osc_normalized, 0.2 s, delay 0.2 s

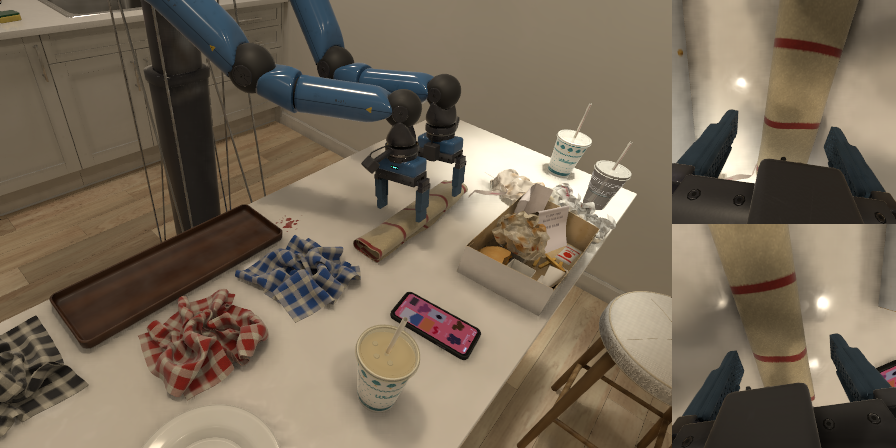R 661 63 993, 21 0 -98, 98 0 21, 94. L 662 212 993, 21 -1 -98, -98 1 -21, 94. Base. Camera 1044 -642 1560, -49 61 -63, 73 68 9

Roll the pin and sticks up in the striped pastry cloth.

[-0.002, -0.004, -0.109, 0.000, 0.000, 0.000, -1.00, -0.001, -0.002, -0.102, 0.000, 0.000, 0.000, -1.00, 0.000, 0.000, 0.000]
